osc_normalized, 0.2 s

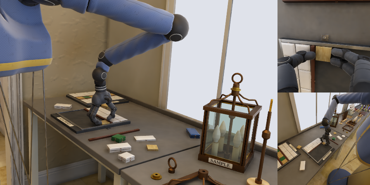R 496 -198 27, 13 -4 -99, -94 32 -14, 43, tips 0 -35 160, 15 30 160, -15 30 160. Base. Camera -726 -1179 553, 83 52 -22, 54 -84 6

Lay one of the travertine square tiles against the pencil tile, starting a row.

[0.018, -0.009, 0.000, 0.000, 0.000, 0.000, 0.40, 0.000, 0.004, -0.008, 0.000, 0.010, 0.000, 0.000, 0.010, 0.001, 0.000, 0.000, 0.000]
